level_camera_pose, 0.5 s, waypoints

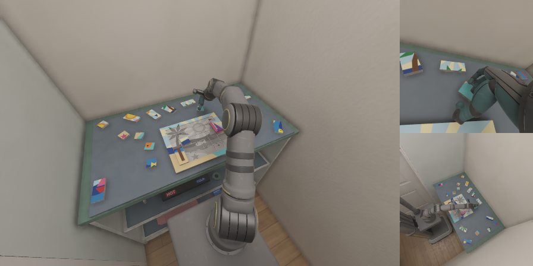R -8 523 676, -39 92 -8, 5 11 99, 30, tips 13 10 91, 13 69 92, 5 36 62. Base. Camera 583, 0 74 67, 100 0 0
R498631419461592492505511599030t500500500i500500500m500500500 B500500500

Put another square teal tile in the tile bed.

R500636428460591492514514598030
